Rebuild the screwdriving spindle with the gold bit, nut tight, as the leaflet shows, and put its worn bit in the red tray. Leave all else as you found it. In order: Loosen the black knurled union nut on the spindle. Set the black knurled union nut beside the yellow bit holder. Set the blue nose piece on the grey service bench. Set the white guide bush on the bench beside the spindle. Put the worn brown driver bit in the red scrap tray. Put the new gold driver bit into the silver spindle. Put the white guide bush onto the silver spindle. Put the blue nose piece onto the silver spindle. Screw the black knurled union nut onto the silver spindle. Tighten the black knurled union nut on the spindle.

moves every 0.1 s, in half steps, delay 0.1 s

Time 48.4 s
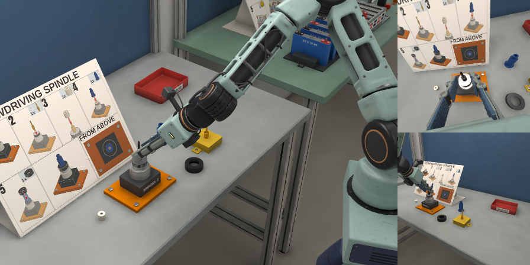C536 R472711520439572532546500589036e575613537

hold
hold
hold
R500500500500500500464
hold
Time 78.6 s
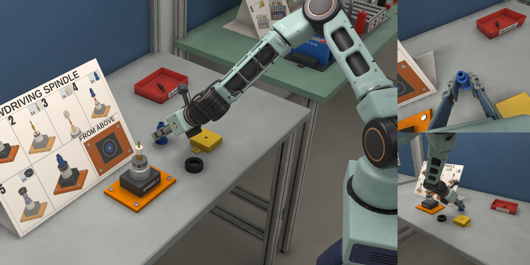C536 R482733571451570552573500568026e582628551

R493442487498494500500e516460482
R485436473500490500500e518456479
R477434456500488500500
R470434443500488500500
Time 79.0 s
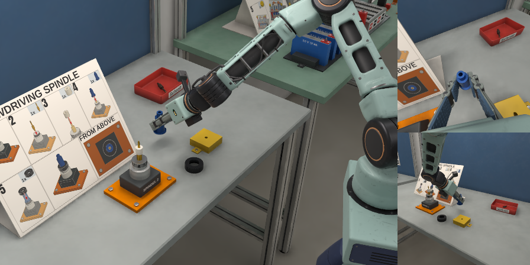C536 R480720567448570550569500572026e585618545

R466434436500486500500
R468438434500486500500e496464468
R467438432500486500500
R470442433500488500500
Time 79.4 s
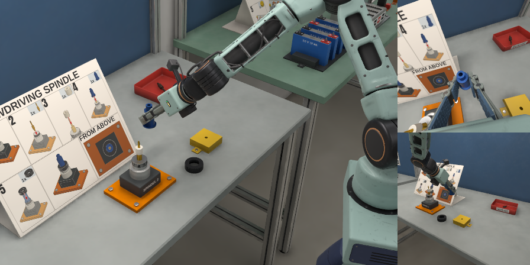C536 R473706553444570544562500579026e584609537

R474446426498486500500
R481454418499486502500e499474471
R492466416500486502500e501480477
R500478416500486500500e501482477
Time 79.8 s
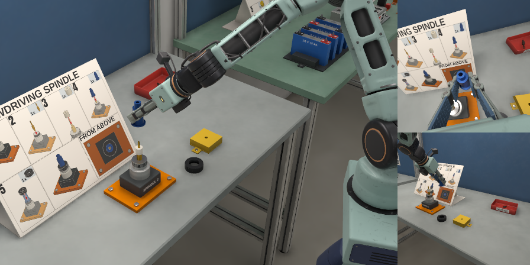C536 R468695536439570538553500585026e584602530

R506488431500490498500
R507496453500492500500
R504500474
hold
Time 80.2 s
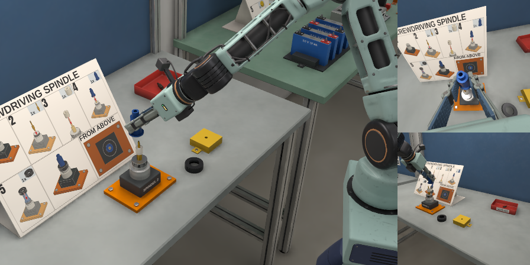C536 R470693522437570534547500588026e584600527

hold
hold
hold
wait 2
R506516492
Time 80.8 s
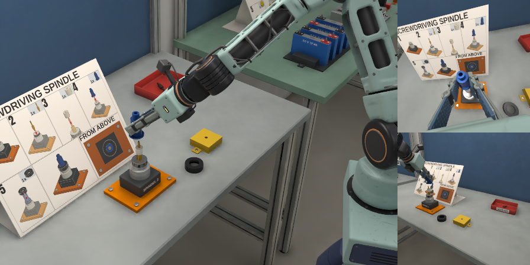C536 R470693522437570533547500588026e584600527

R511530487
R508532490
R503528497500500498500
R502520500
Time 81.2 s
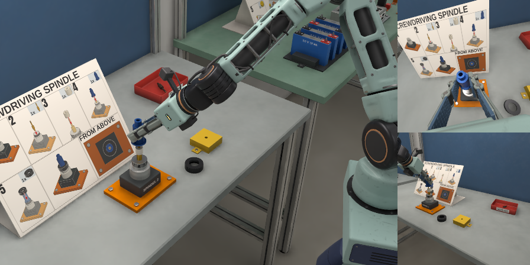C536 R471698520436570533547500588026e581602528

R500512500
R500510500
R500508500e496510511
R500508500
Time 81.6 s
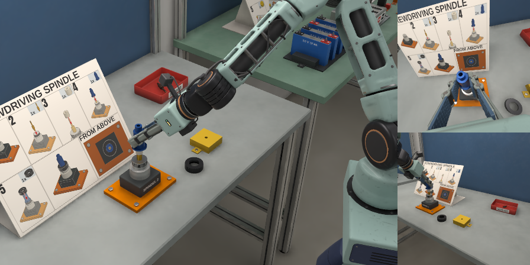C536 R471701520437570533547500588026e580604530

R500512500
hold
hold
hold
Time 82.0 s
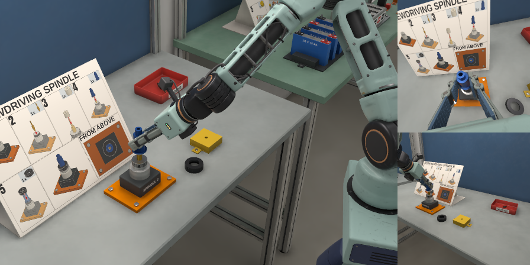C536 R471703520437570533547500588026e579605531

hold
R500514500
R500526500
R500532500
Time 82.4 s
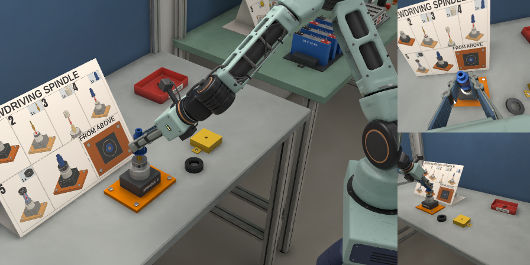C536 R471706520437570534547500588026e577607532

R500530500
R500522500
R502516500
R502508500
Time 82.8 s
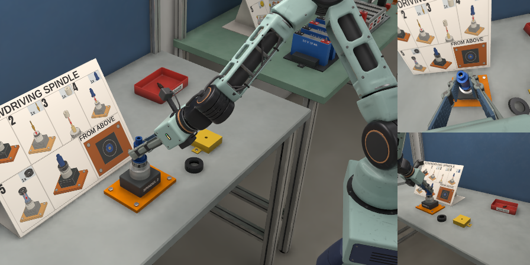C536 R471711520436570534547500588026e575610534

hold
hold
R502508500498500499540
R502508500498500499540
R500502500500500500540
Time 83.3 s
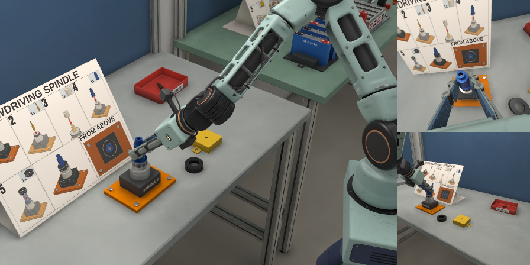C536 R471712520437570533547500589033e575610534

R500498500500500500531
hold
hold
R504496499
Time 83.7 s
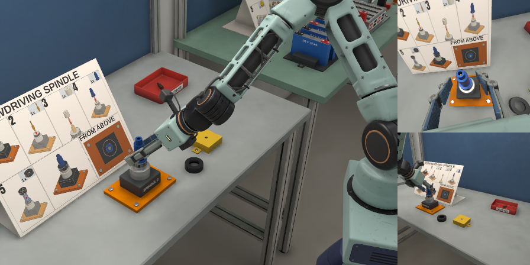C536 R471711520437570533546500589070e575610534

R513486495
R524472488e524476488
R537460481e537464481
R546460485497504495500e544454469
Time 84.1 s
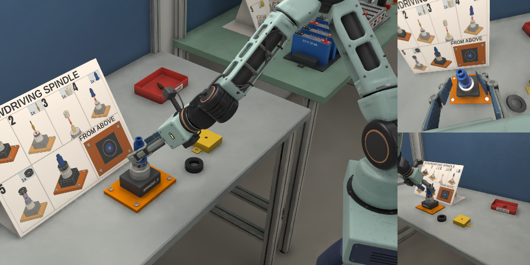C536 R475707518437570533546500589070e580605531

R550476494490510484500e541456466
R553498506484512477500
R556514520481512474500
R556526530479514474500
